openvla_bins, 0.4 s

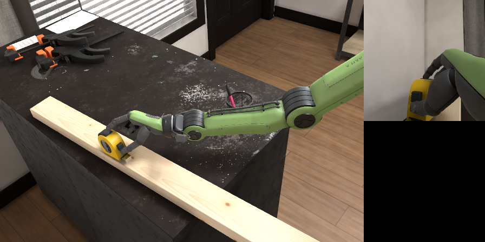R -181 55 1019, -77 62 16, -64 -77 -6, 34, tips 19 15 125, 17 82 126, 6 45 62, -10 43 56. Camera 1709, -9 -74 -66

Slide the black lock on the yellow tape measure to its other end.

128 126 129 129 127 129 51 127 128 128 127 129 129 128 128 128 128 128 128
